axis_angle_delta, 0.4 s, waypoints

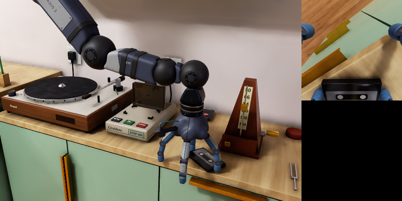R 488 28 16, 0 0 -100, -15 99 0, 139, tips 0 -76 147, 76 0 147, 1 79 146, -79 -1 146. Base. Camera 678 -626 460, -40 84 -36, 90 43 1

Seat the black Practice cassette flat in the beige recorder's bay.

position: 0.0 0.0 0.0; rotation: -0.45 -0.27 -0.85 0.5; gripper: 13.7; thumb: 0.0 0.2 -0.1; index: -0.5 0.0 0.0; middle: -0.1 0.0 0.1; ring: 0.1 0.1 0.1
base: 0.0 0.0 0.0
